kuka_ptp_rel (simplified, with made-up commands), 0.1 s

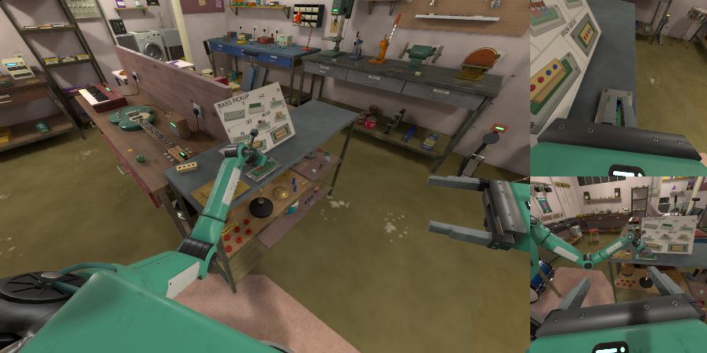R joints 26 27 10 125 -78 91 -32, 474 -198 1156, 17 95 -26, 98 -15 10, 110. L joints 33 8 2 82 -149 65 -28, 807 256 907, 75 -34 -57, -42 -91 0, 9. Torso joints 642. Base. Camera 134 28 1445, 69 25 -67, 34 -94 0

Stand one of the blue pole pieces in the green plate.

L: PTP_REL {A1 -0.06, A2 -0.02, A3 -0.04, A4 -0.17, A5 0.03, A6 -0.22, A7 -0.08}
L: GRIP(0.0)
